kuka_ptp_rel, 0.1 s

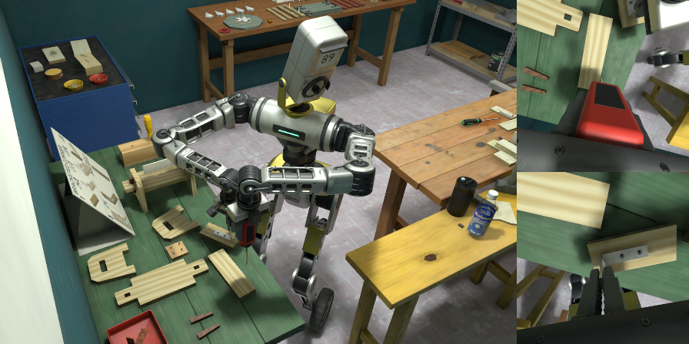R joints 81 32 -91 115 81 -88 85, 363 -79 899, -1 0 -100, -4 -100 0, 5. L joints 106 18 -96 78 109 -90 -59, 481 41 1047, -4 -8 -100, -88 48 0, 42. Torso joints 409. Base. Camera 1267 475 1988, -70 -35 -63, -46 89 1

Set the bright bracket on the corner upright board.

R: GRIP(19.8)
L: GRIP(31.8)
